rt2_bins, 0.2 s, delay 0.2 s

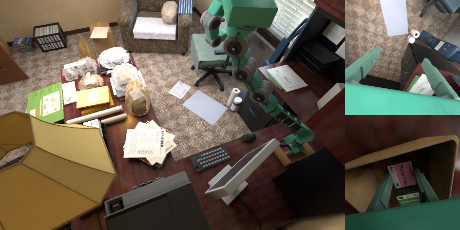R 477 -501 36, 0 0 -100, -38 92 0, 48. L 277 427 236, 0 0 -100, 87 49 0, 104. Base. Camera -294 -1052 1240, -2 56 -83, 100 4 1

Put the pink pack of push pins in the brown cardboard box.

0 128 128 126 127 129 128 90 128 128 128 128 128 128 0 128 128 128
